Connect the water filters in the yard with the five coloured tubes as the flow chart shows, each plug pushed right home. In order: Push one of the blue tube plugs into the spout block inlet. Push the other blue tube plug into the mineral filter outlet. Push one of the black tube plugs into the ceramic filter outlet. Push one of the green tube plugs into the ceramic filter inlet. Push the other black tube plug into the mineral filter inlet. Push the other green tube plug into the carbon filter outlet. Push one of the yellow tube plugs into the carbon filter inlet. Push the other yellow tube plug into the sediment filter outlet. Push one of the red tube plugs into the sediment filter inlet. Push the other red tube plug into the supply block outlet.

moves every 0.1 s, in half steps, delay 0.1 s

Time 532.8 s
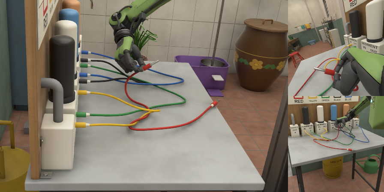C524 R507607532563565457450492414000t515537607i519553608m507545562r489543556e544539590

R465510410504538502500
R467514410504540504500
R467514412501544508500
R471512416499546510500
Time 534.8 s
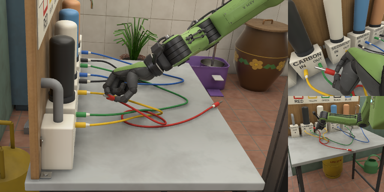C524 R488613491463578451425506566000t515537607i519553608m507545562r489543556e558580565

R494514536502554478500
R494514536502554480500
R494514536502556482500
R494514536504556482500
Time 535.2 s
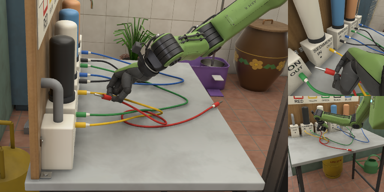C524 R486617498458585468460515590000t515537607i519553608m507545562r489543556e557582553

R494514534504554480500t505516490i503486490
R495516526506550479500t505518489i503485489
R492520517504544476500i504484489
R481522506500532478500
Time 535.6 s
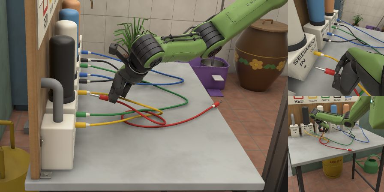C524 R485621505463592486500515599000t515537607i519553608m507545562r489543556e555578541

R478520500498518484500
R486512499497506492500
hold
hold
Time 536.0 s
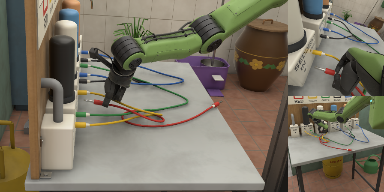C524 R482625505472595489514515598000t515537607i519553608m507545562r489543556e551571529

Rt505514492i503488492
R498498500500496498500t504509495i502492495
R494492495501484492500
R491488493501476490500
